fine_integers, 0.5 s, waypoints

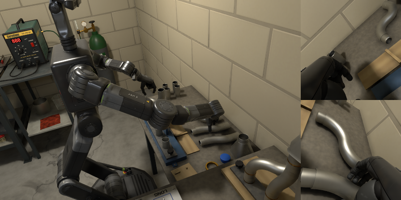R 578 -195 34, -1 1 -100, 44 90 0, 43, tips 15 17 124, 21 76 125, 4 76 125, -12 77 121, -27 80 110. L 362 183 125, 0 1 -100, -100 7 0, 26, tips 15 -18 124, 15 -75 125, 6 -43 75, -10 -40 66, -21 -39 60. Base. Camera 69 -1062 876, 19 82 -53, 94 -31 -13
57772,-19486,3397,-7134,-30511,-57,4326,1544,1743,12441,2077,7585,12536,393,7553,12516,-1245,7656,12129,-2746,7968,10953,36203,18321,12547,-21326,22980,23,2613,1481,-1813,12413,1495,-7522,12496,600,-4330,7464,-985,-3999,6600,-2115,-3854,5954,0,0,0

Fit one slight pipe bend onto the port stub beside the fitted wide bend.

57777,-19492,2571,-7149,-30527,-53,3464,1453,1913,12451,2075,6615,12537,393,7522,12523,-1245,7452,12131,-2751,7279,10952,36203,18322,12546,-21322,22974,18,2595,1480,-1797,12398,1476,-7522,12491,593,-4333,7476,-1000,-4005,6561,-2089,-3857,5957,-4,-2,1
